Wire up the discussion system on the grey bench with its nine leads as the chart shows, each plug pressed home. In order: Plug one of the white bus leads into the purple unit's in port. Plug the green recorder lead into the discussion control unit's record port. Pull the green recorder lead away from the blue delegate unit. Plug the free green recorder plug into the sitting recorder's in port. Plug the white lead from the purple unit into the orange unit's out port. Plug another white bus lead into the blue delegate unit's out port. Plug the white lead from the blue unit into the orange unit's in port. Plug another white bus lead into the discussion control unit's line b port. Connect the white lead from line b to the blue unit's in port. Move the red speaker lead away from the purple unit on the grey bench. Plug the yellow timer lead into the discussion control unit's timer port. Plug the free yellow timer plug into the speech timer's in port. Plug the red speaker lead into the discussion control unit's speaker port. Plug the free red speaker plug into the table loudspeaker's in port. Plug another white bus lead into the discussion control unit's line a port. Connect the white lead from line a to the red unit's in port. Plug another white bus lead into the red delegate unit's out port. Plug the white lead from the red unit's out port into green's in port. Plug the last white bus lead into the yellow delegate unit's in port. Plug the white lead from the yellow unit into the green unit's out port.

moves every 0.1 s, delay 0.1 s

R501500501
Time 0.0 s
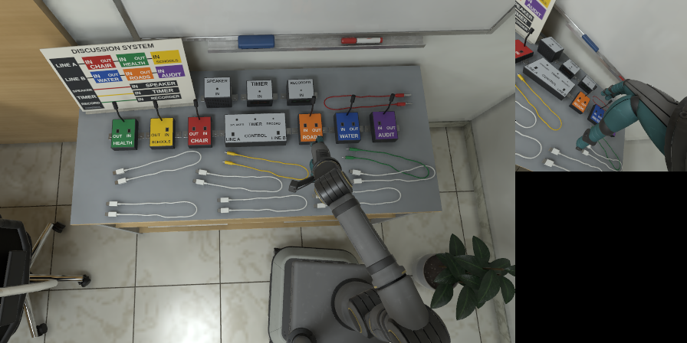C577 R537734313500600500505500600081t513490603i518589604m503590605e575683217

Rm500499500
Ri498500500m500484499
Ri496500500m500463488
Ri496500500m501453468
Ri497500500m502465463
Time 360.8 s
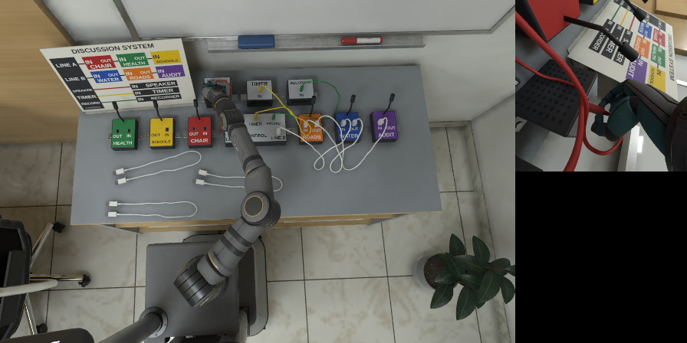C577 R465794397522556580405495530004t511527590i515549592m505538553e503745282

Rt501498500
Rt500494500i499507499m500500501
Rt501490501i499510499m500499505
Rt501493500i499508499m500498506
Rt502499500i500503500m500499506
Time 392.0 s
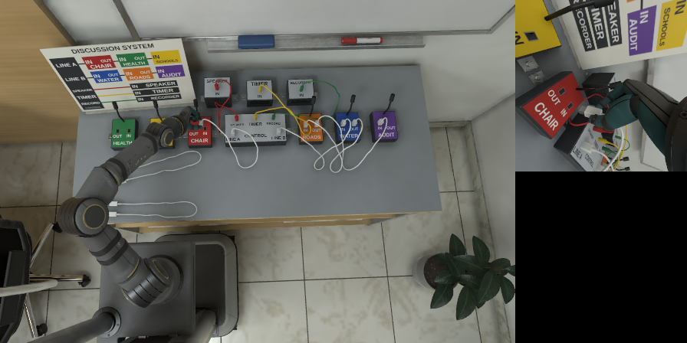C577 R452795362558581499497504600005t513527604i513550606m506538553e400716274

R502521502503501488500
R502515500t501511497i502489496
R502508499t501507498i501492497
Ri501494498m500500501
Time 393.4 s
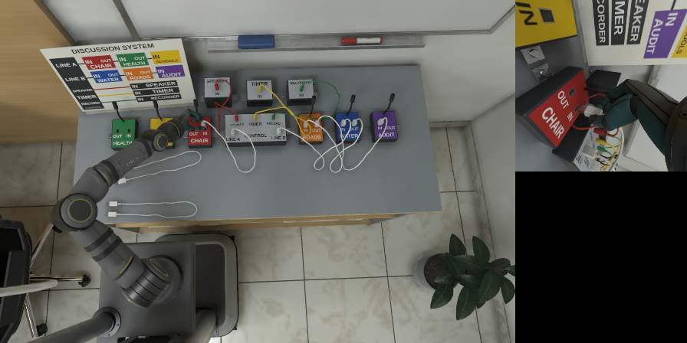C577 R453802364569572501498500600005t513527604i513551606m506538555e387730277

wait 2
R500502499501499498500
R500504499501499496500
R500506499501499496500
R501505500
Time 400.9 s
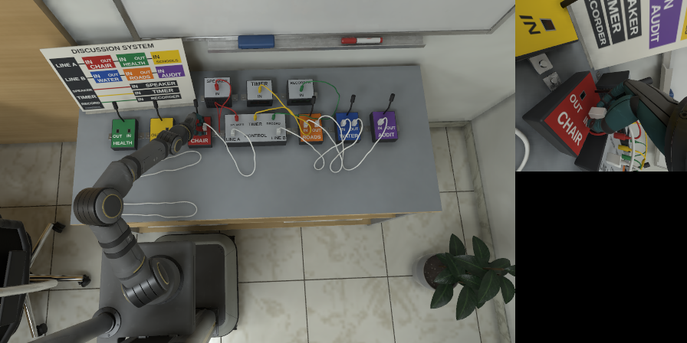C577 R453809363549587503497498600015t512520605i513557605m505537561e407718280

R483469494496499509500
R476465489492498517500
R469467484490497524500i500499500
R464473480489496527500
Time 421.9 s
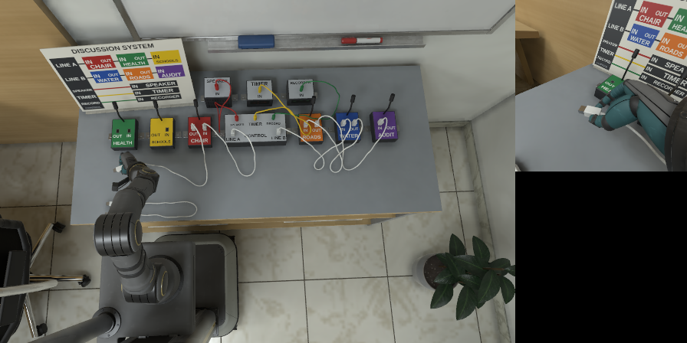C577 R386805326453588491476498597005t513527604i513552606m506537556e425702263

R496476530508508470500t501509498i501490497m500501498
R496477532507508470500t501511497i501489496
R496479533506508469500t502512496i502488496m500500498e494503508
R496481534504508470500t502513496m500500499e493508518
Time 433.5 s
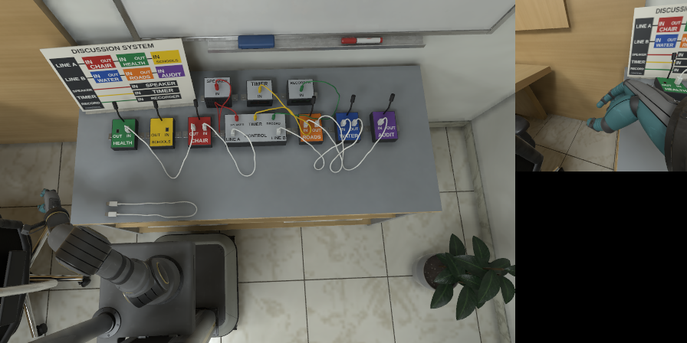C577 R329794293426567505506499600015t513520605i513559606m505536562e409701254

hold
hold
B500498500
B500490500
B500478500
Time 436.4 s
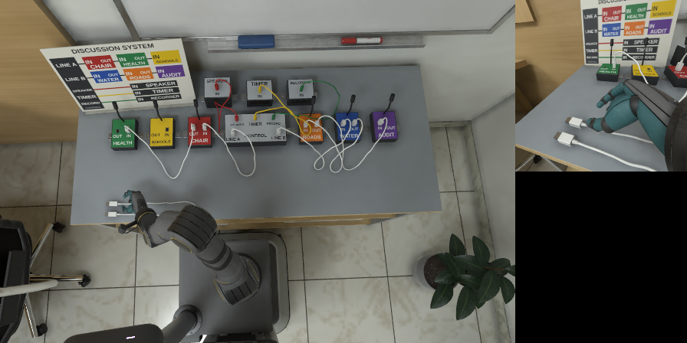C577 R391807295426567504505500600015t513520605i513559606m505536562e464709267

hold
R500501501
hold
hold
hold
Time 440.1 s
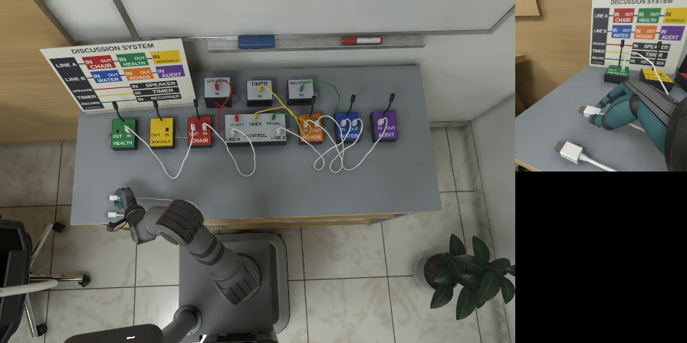C577 R382810300433573512505488599005t513527605i513551606m505537553e456714269

R515481526518512476500t501510498i502490497
R515484528515513475500t501511497i502489497m500501499
R516485529512513473500t501513496i501488496
R517486530509514472500t501514495i501486495
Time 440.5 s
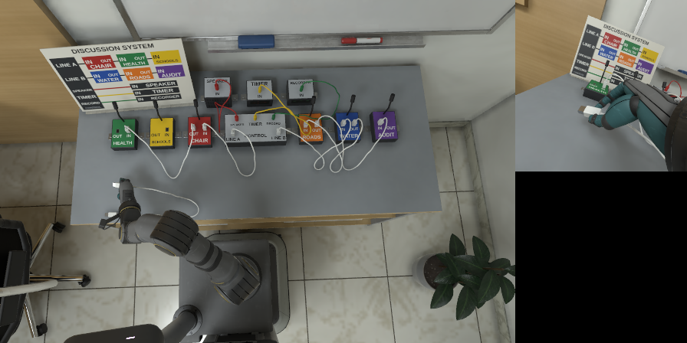C577 R388804310457582537512464593005t513527605i514551606m505538554e453713264

R518487531507513471500i502486495
R518488533504513471500t501513496
R519490535500513471500t501511497i502488496
R519490537497513471500t501512496i502487495
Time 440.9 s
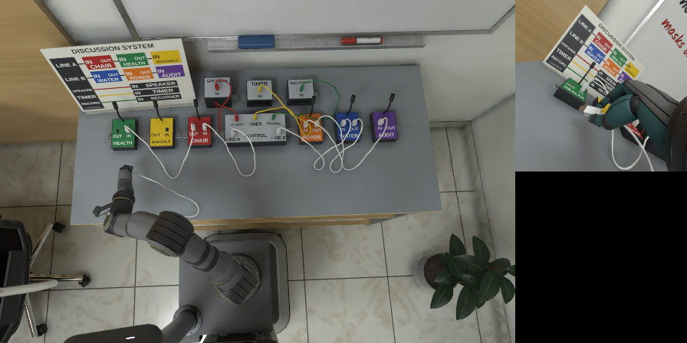C577 R395800321494587549512451587004t513528605i513551606m505538553e450715264

R520492538493512472500t501509498i502491497m500500499
R521492540490510472500t501506498i501494498m500499500
R522494542486509474500m500499501
R523495544483507475500t500507498m500499502
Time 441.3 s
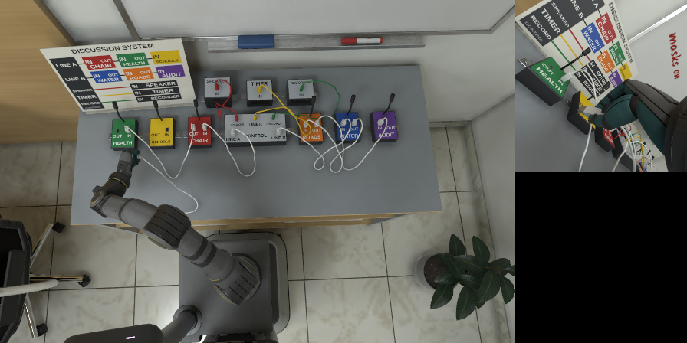C577 R403797334531585542508454588005t514527605i513551606m505538553e448721269

R524498545480505477500
R525500545477502479500
R525504545474499482500
R523508541476497486500
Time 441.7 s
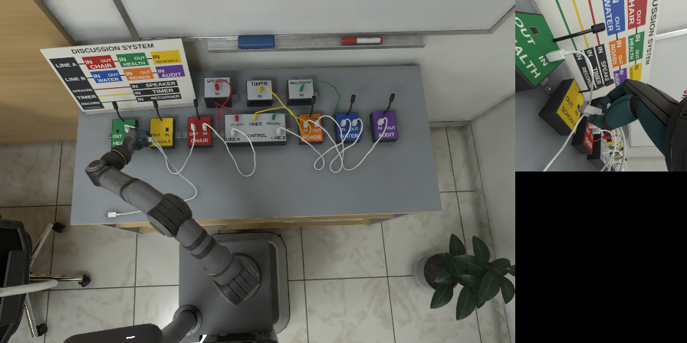C577 R411796349557580520504473596005t514527605i513551606m505537554e447730277

R519513533480495490500
R513514522487496494500t500508498i501492498
R508512512t500507498i501493498
R504508505
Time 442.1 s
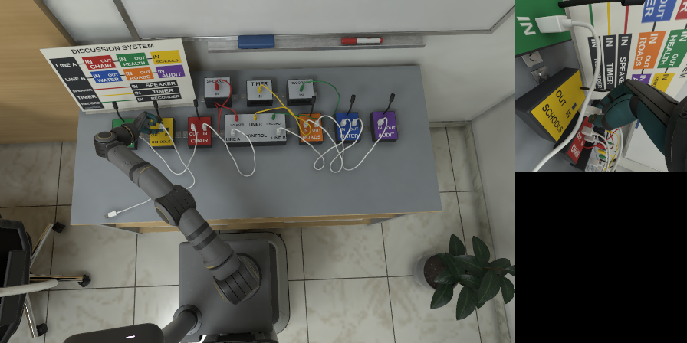C577 R418799360568573502498498600005t514527605i513551606m505537555e447743284

hold
R500501500m500500501
hold
hold
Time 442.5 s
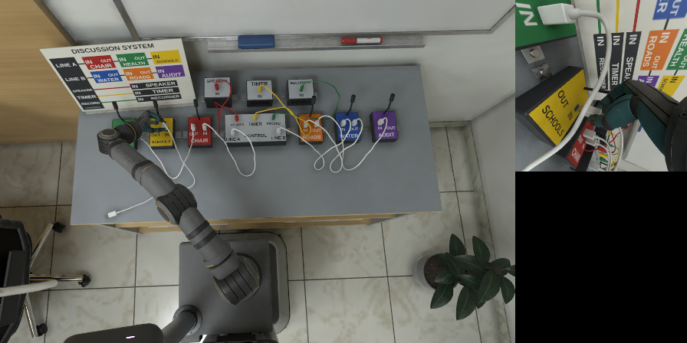C577 R419802362569573501498500600005t514527605i513551606m505537555e447745285

hold
R500502500500499498500
R500504499500498496500
R500505500500498495500
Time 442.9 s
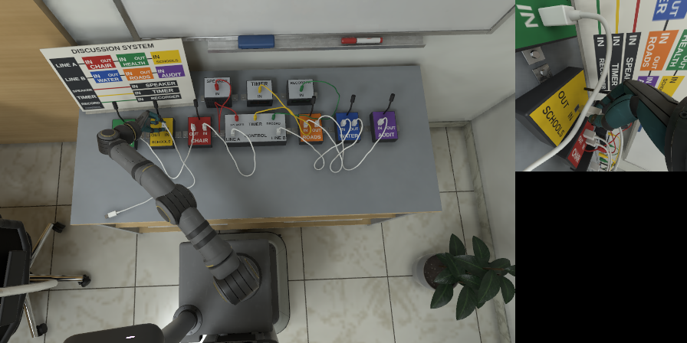C577 R419802362569572502498500600005t514527605i513551606m505537555e447745285

R501504500
R502503501
hold
R502501501
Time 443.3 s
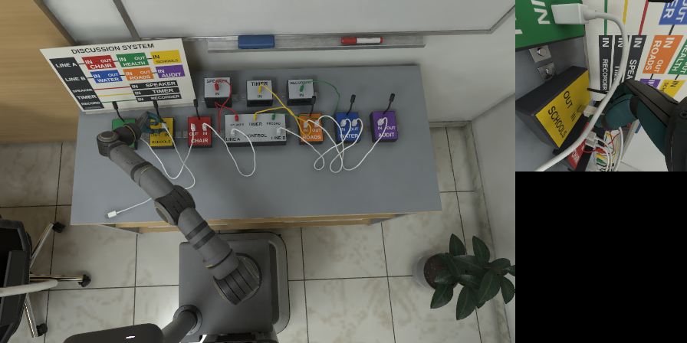C577 R419803362572569503496500600005t514527605i513551606m505537555e446747285

hold
R502502501
R501503500
hold
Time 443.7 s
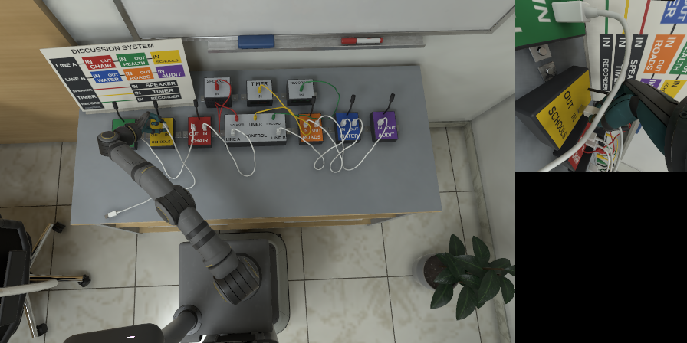C577 R419804362572569503496500600005t514527605i513551606m505537555e446748285

hold
Rt501508498i501492498
Rt501509498i501490497m500501499
Rt502510497i502489496m500501498
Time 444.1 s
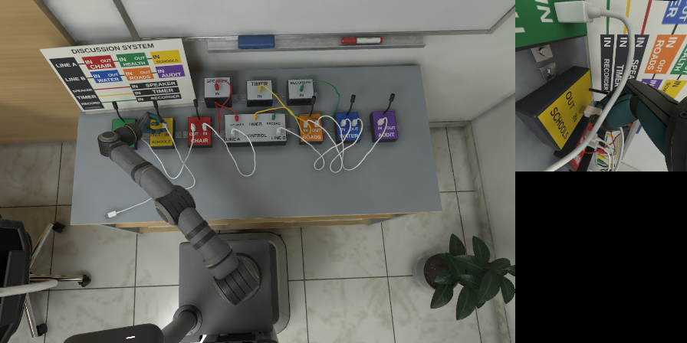C577 R419804362572569503496500600005t513527605i513551606m505537555e446748285

R501501500t501513496i502487495
R501502500t502514496i503486495
R501504500m500500499
R502505500500501500500
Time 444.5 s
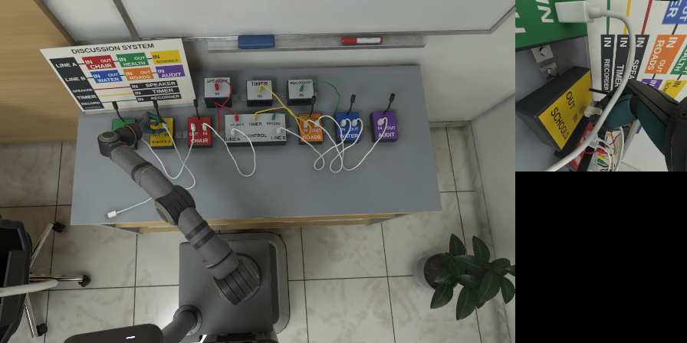C577 R419805362572569503496500600004t513527605i514550605m506538553e446748285

R502506499i501486495
hold
R501504499
R501503500
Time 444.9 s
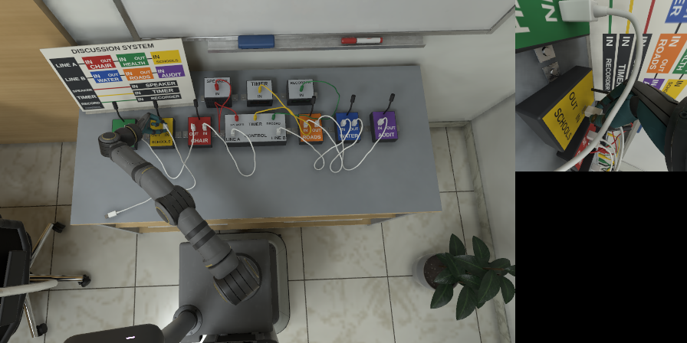C577 R419806362572569503497499600004t513527605i513551605m506538553e445749285

hold
hold
R501502500499500501500t504517494i503483494
R502501500499500506500t505528488i505473487m500500501
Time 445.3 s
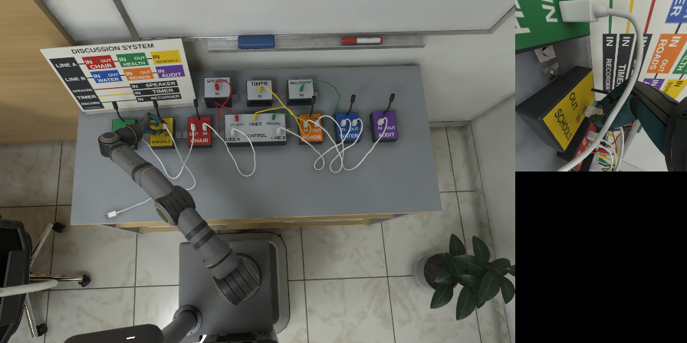C577 R419806362572569503497499600004t512528605i513551605m506538553e445749285

R503499500499500511500t506534482i507467481
R504499500500500515500i507467480
R503499500499500517500t506534482i507466480m500500499
R503499500499500517500
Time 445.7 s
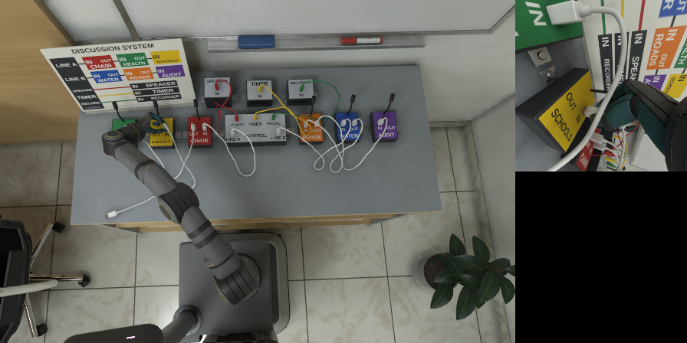C577 R419806362563578503497499600003t513529604i513550606m506538554e449743286

R503499500499500517500
R503502499499500512500
R502504497
R501507497
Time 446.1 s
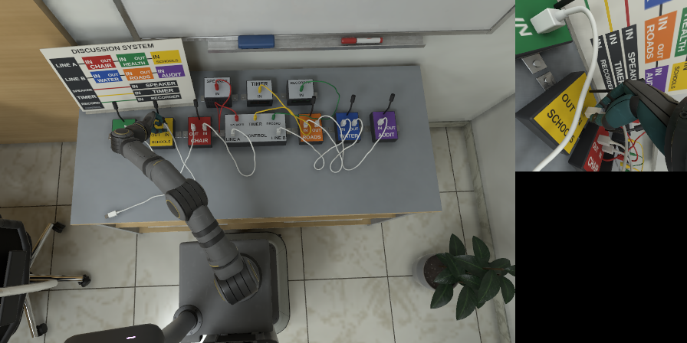C577 R420806362549587502497500600003t512529604i513550606m506538552e455735287

R500509497
R500511498
R500513498
R501512499
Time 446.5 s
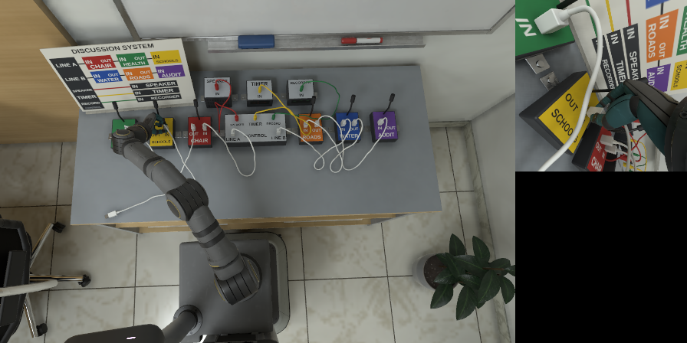C577 R420807361548588502497500600003t512529604i513551606m506538552e456735287

R501510498
hold
hold
R501505499
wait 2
R501500500500500500500
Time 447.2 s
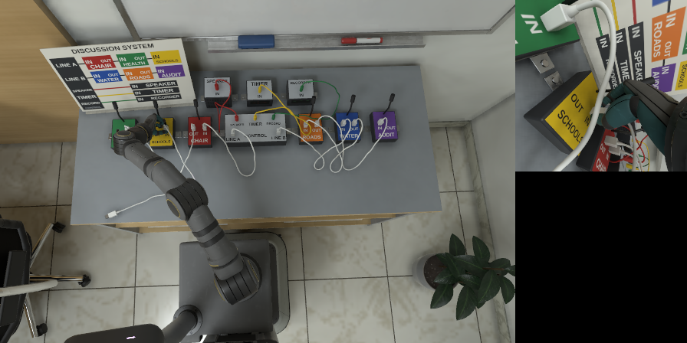C577 R419809361548588502497500600002t512530604i513551606m506538552e455736287

Rt507532482i508465479
hold
hold
R501499500
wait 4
Rt503519492i504479491
Rt500502500i500498500
Rt500499500i500501500
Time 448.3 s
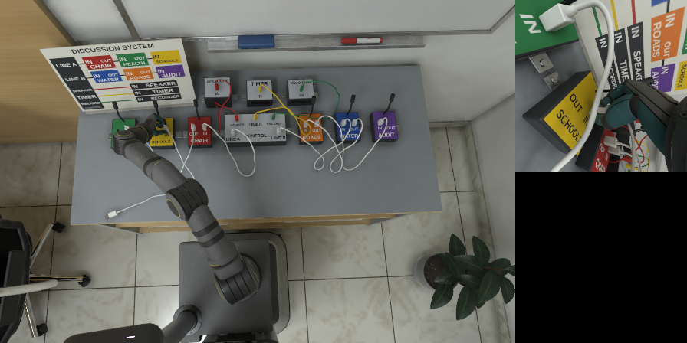C577 R420809361548588502497500600003t513529604i513551606m506538552e456735287

R501500500t500499500i500501500
Rt500499499i500501499
Rt501498499i500502499
Rt500492499i500507499m500500502
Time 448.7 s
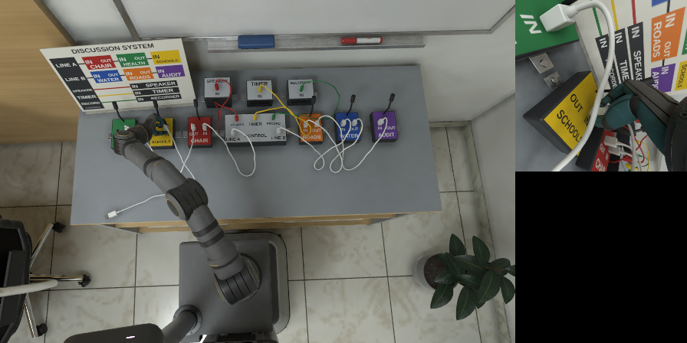C577 R420809361548588502497500600007t513527604i513554606m506538552e456736287

Rt500493500m500499506
Ri500503500m500500506
Rm500500505
Rt500500501m500500504
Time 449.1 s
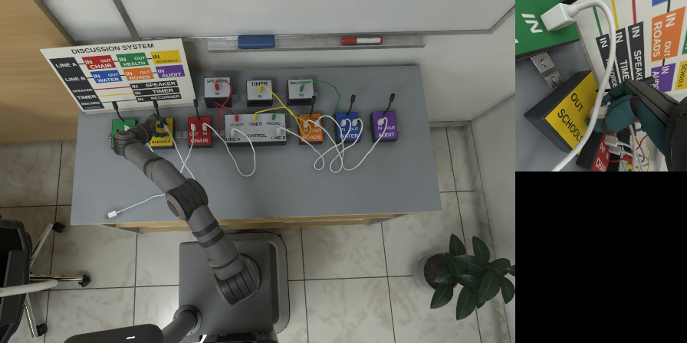C577 R420809361548588502497500600015t513520604i513558605m506537558e456736287

Rm500499503
R499495500m499499503
R497486500m499500503
R494477498502500501500
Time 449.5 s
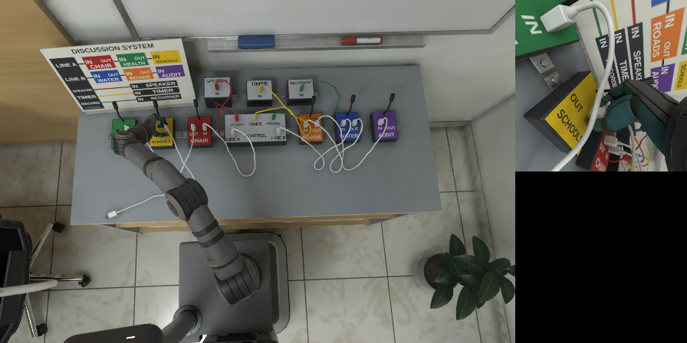C577 R419808361548588502497499600015t513520605i513558605m505536562e455735287

R493474496506500501500i500501500m500501501
R493476494510500501500
R493478493512500501500i500499500m500500499
R491476489515499502500
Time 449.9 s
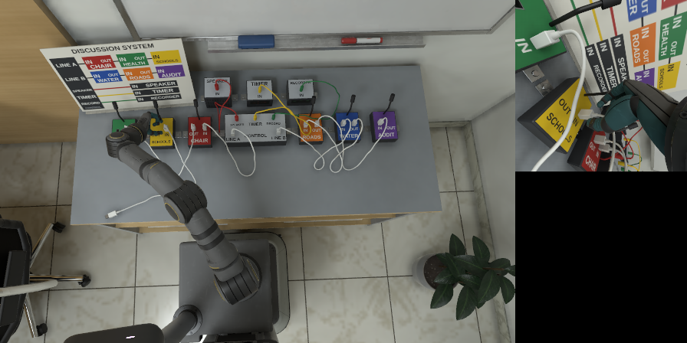C577 R417800360547588509497492600016t513520605i513559605m505537563e455731285

R487473482520497505500
R483472473524494509500
R482475466525491513500
R482482461522487516500
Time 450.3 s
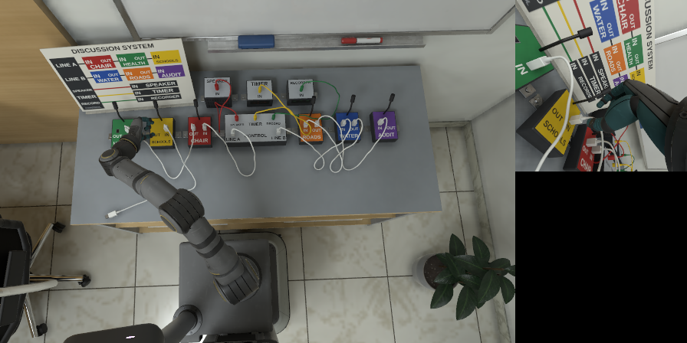C577 R411791354540586532494468594015t513520605i513559605m505536562e455722278

R484488459518484519500
R486495458513482521500
R488499458509481522500
R489503459504481523500
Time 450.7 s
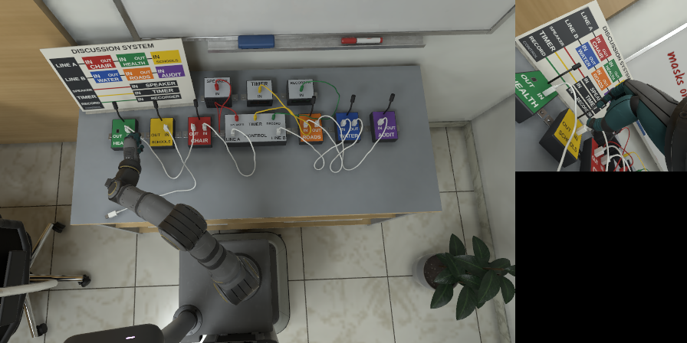C577 R405787340512582555487446583015t513520605i513558605m505536562e458712267

R490506460499480523500
R491509462495480523500
R491510463492480523500
R491512464488480522500
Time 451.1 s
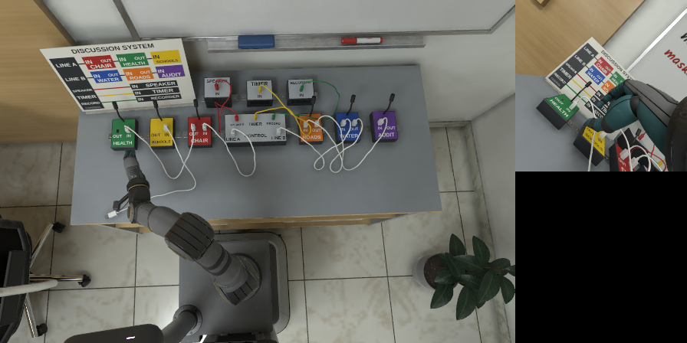C577 R400789326476581553482442580015t513520605i513558605m505536562e464706262

R492513465485481521500
R492514466482482519500
R492515466480483517500
R491517467477484515500
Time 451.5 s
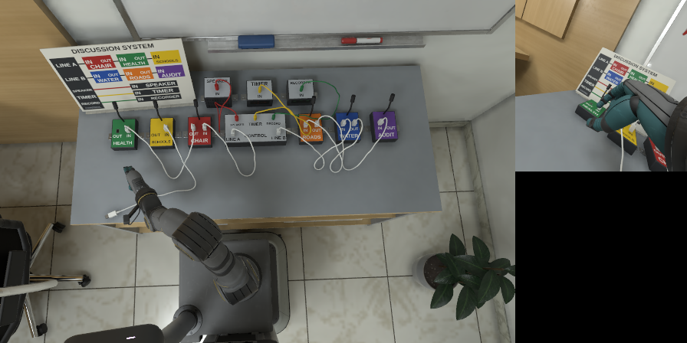C577 R396794313446579530477452585015t513520605i513558605m505536562e468704262

R492519468475485513500
R491521469473486511500
R490523470472487508500
R490523474473490505500
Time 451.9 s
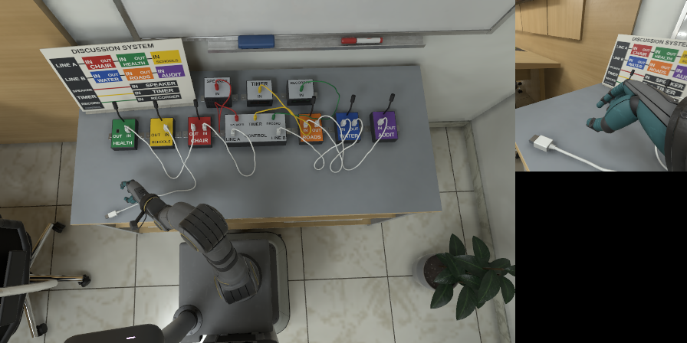C577 R392801300433574496467474591015t513520605i513558605m505536562e471706267

R491521480477493503500
R494517487483495501500
R496513492489497500500
R497509496
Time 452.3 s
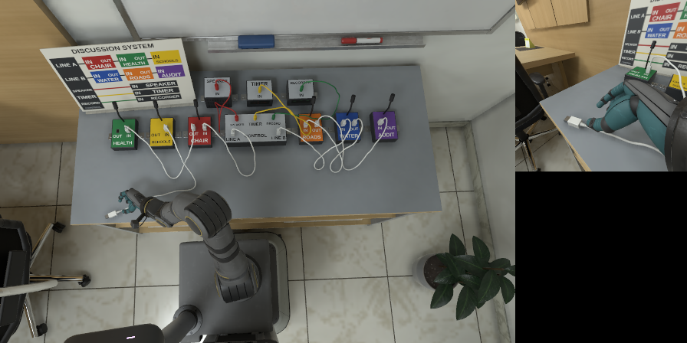C577 R389808292432568472459497591015t513520605i513558605m505536562e472711275

hold
hold
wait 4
R501499501
R501498501
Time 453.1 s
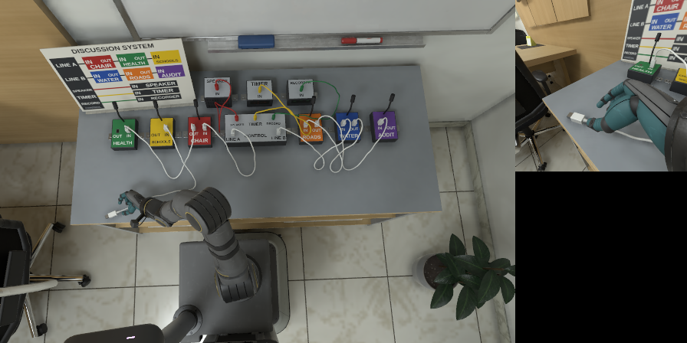C577 R388809291432567469458500591015t513520605i513558605m505536562e472713277

hold
hold
hold
R495505498
R490510496
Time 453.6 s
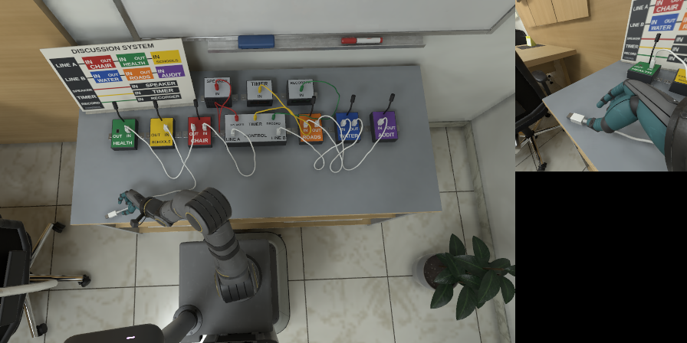C577 R388809291432567469459500591015t513520605i513558605m505536562e472712277

R483516493500501501500
R480518491
R482518491
R486515493
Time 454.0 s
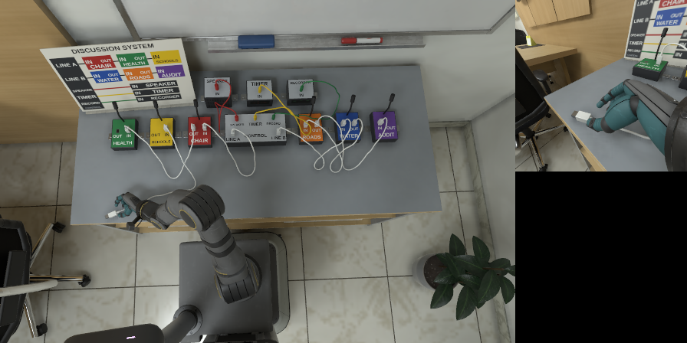C577 R383814289432566470459500591015t513520605i513558605m505536562e467717280

R492510496
R495506498
hold
R500501499
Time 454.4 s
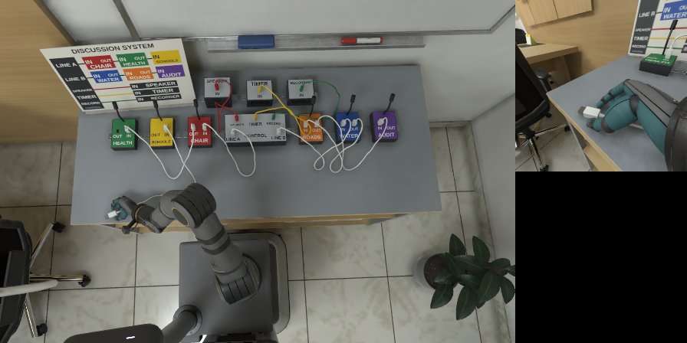C577 R379818288432566470459500591015t513520605i513558605m505536562e462721281

hold
Rt499500499
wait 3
Rt499503500i500495500
hold
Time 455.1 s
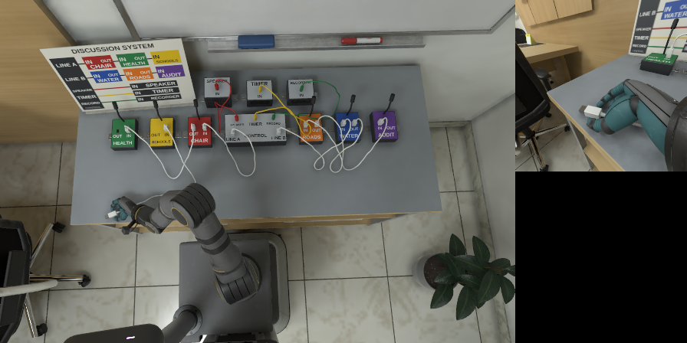C577 R379819287432566470459500591014t513520604i513558605m505536562e462721281

Ri500495500
Rt499504500i500495500
Ri500495500
Rt499504500i500494500
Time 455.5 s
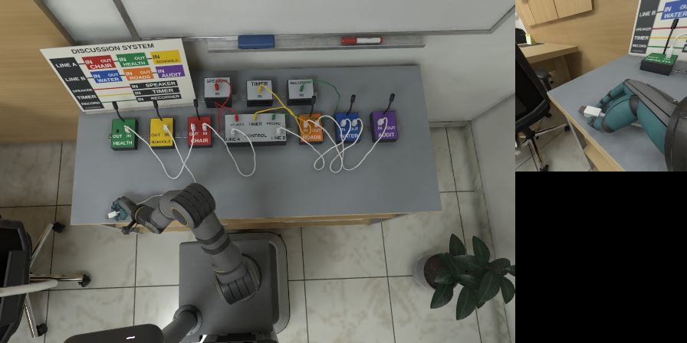C577 R379819287432566470459500591008t513524604i513552606m505536562e462721281

Rt499502500i500497500
Rt500504499i501495498
Rt501508497i502491496m500500498
Rt501510497i502490496m500500497
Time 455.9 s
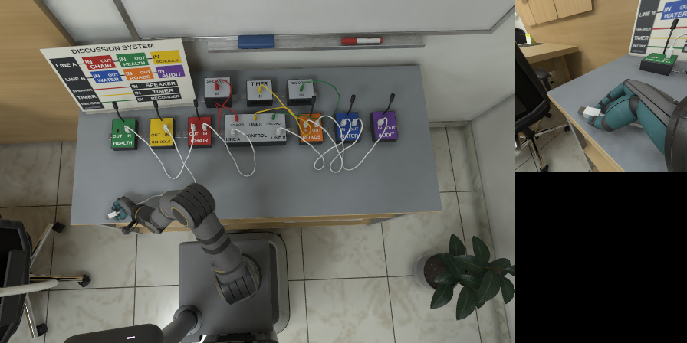C577 R379818287432566470459500591006t513525604i513550606m505536562e462721281

Rt500506498i501495498
Rt500505499i500497499m500500497
hold
Ri500496499m500500497
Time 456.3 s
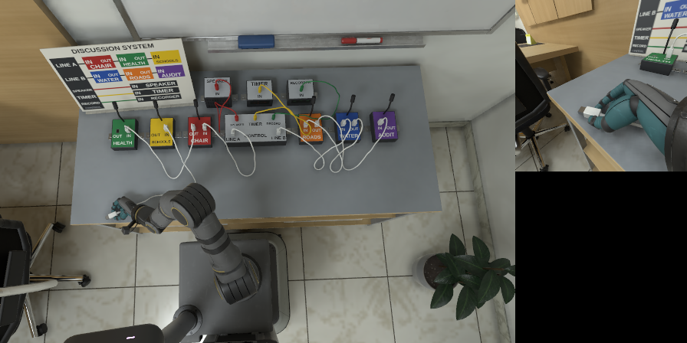C577 R379819287432566470459500591006t513525604i514550605m505537558e462721281

hold
hold
R503489503
R507479505502501499500
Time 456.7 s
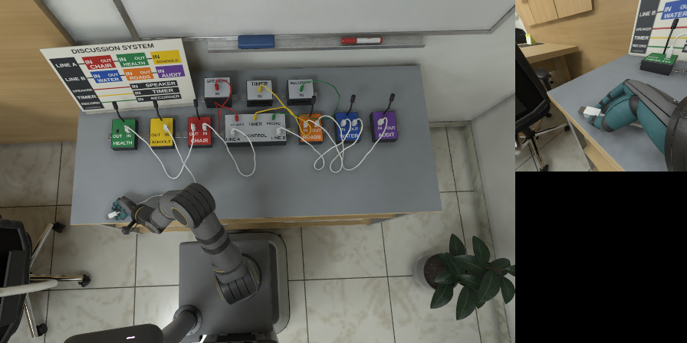C577 R379819287432566470459500591006t513525604i513550605m505537556e462721281

R512472508509505494500
R515471510517509489500
R517473512523511485500i501494498
R519475513524512483500t500506499i501493498m500501499
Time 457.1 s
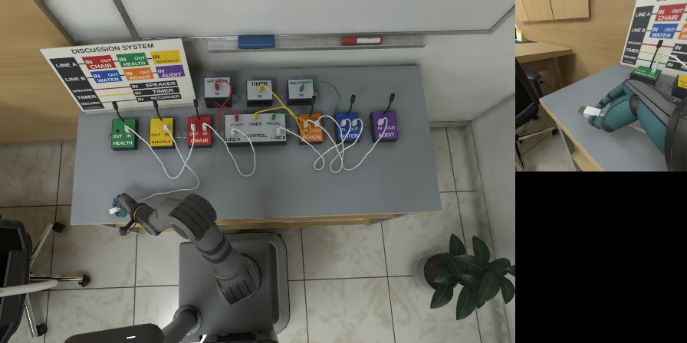C577 R383810290436575483465491593006t513525604i513550605m505537556e463713273

R521478515524512481500t500508498i501492497m500501498
R521479515522512479500t501509497i502491497
R521481516521512477500t501511497m500500498
R521483516519513476500i502490496
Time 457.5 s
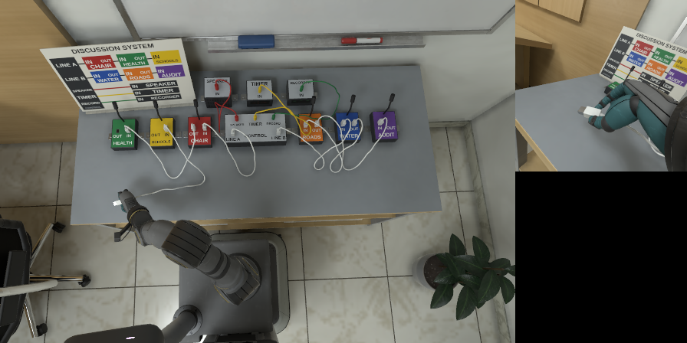C577 R390803297453588513473472592006t513525604i514549605m505538554e462705258

R522485518518513475500t501511497
R522486518516514474500
R523487519514514473500
R523487520512515472500
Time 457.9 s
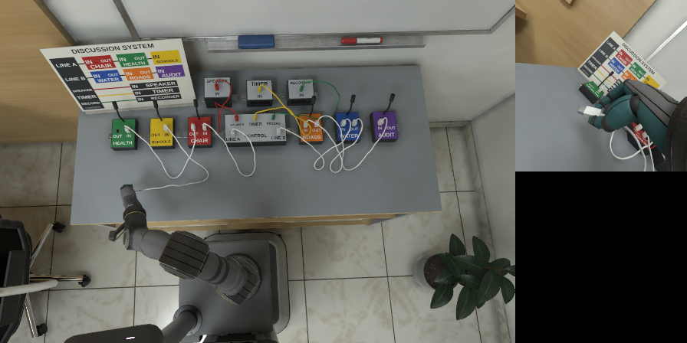C577 R398798303484591537477460589005t513525604i514549605m505538553e462703252

R525488522509516472500
R525488523506517472500
R527489525502517473500
R529489526499518473500
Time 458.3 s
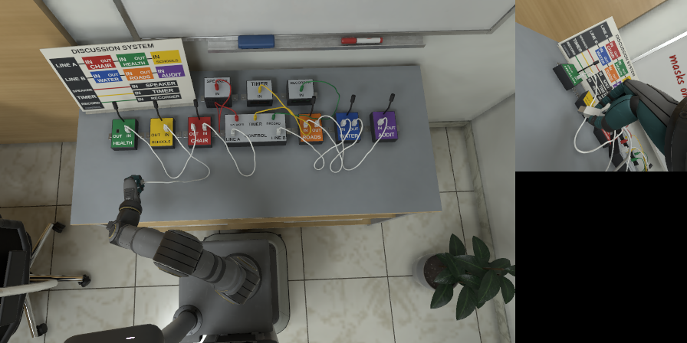C577 R408793311522586546480457588005t513525604i514549605m505538553e458705253

R531489529494518475500
R533490531489518476500
R534490533483517480500t502512497i501490497
R535491533479515484500t502510497i500491497
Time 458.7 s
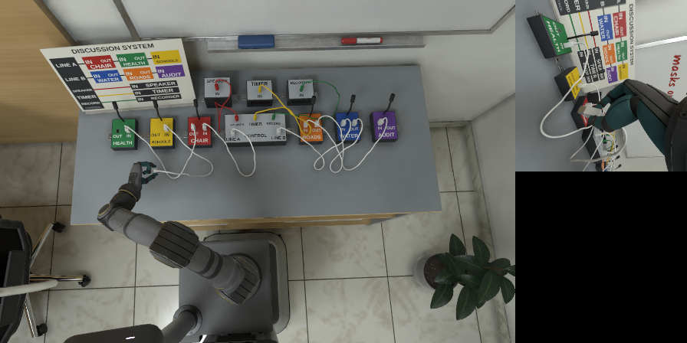C577 R419789321555577531489470595005t513525604i514549605m505538553e455709258

R532493529479511489500t502506498i500495498
R526495523481507494500t501504499i500496499
R517497516486503497500m500500501
R510499510491502499500
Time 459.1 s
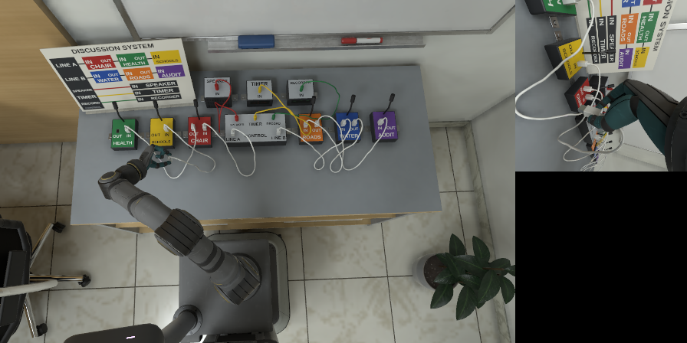C577 R430787329568574505499494600006t514525604i513550605m505537553e457711264

R505499505t500504499m500500502
R503500502
hold
hold
hold
